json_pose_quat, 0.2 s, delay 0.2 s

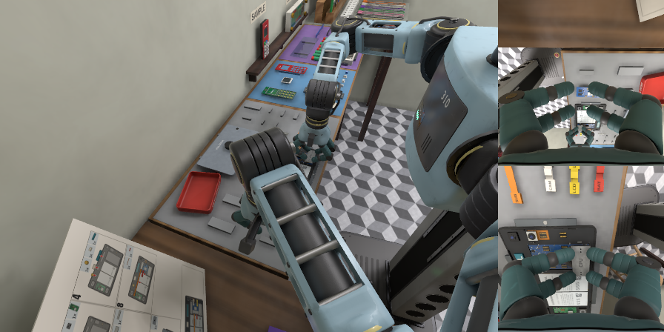R 336 -86 10, 0 0 -100, -99 13 0, 13, tips 19 -15 109, 19 14 110, -19 14 110, -19 -15 110. L 379 247 131, -2 -14 -99, 99 -12 0, 16, tips 19 16 109, 19 -16 109, -19 -16 109, -19 15 109. Base. Camera 318 499 586, 24 -64 -73, -95 -30 -5
{"right": {"position": [0.336, -0.086, 0.010], "rotation": [0.001, -0.661, 0.750, 0.000], "gripper": 0.013, "thumb": [0.019, -0.015, 0.109], "index": [0.019, 0.014, 0.110], "middle": [-0.019, 0.014, 0.110], "ring": [-0.019, -0.015, 0.110]}, "left": {"position": [0.379, 0.247, 0.131], "rotation": [0.045, 0.748, 0.660, -0.052], "gripper": 0.016, "thumb": [0.019, 0.016, 0.109], "index": [0.019, -0.016, 0.109], "middle": [-0.019, -0.016, 0.109], "ring": [-0.019, 0.015, 0.109]}, "base": [0.000, 0.000, 0.000]}

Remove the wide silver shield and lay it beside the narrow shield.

{"right": {"position": [0.336, -0.091, 0.012], "rotation": [0.000, -0.661, 0.751, 0.000], "gripper": 0.000, "thumb": [0.019, 0.000, 0.097], "index": [0.019, -0.008, 0.089], "middle": [-0.019, -0.008, 0.091], "ring": [-0.019, 0.006, 0.090]}, "left": {"position": [0.379, 0.242, 0.130], "thumb": [0.019, 0.016, 0.110], "ring": [-0.019, 0.016, 0.109]}}
